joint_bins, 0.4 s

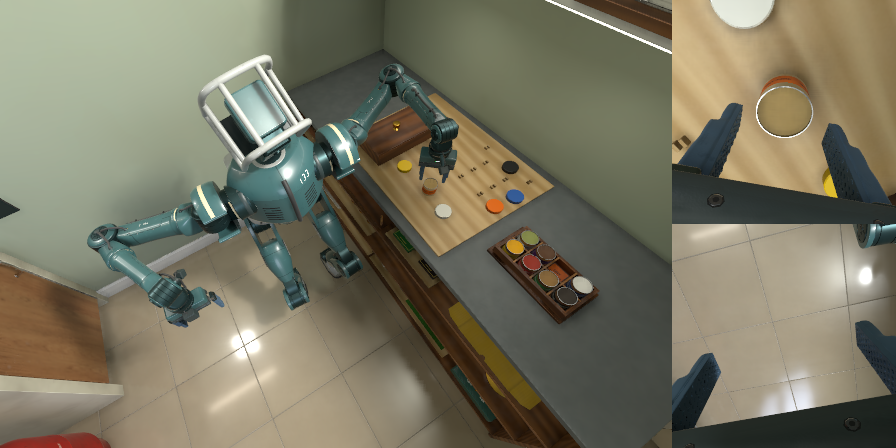R joints 95 111 -89 139 -87 96 -152, 230 -405 33, -1 -1 -100, 0 100 -1, 110. L joints 65 119 -58 125 105 -91 145, 235 478 90, 1 0 -100, -71 -71 -1, 66. Torso joints 266. Base. Camera 697 -89 947, -48 19 -86, 50 86 -10

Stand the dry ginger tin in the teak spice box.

128 128 128 128 128 128 128 255 123 129 109 132 116 149 128 152 128 128 128 128
